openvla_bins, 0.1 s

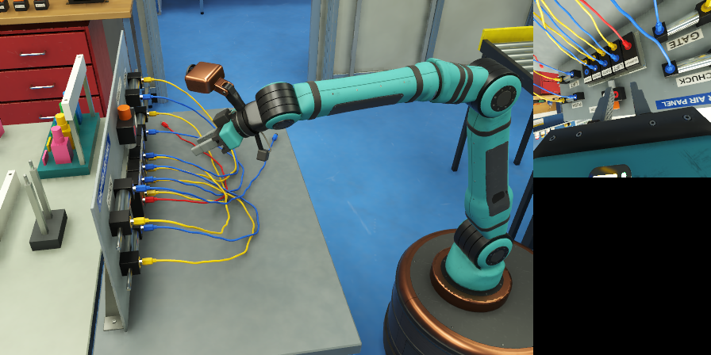R -155 -75 1200, -80 35 48, -21 59 -78, 30. Camera 1803, 0 -79 -61

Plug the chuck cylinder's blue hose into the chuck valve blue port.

135 121 141 128 140 136 69
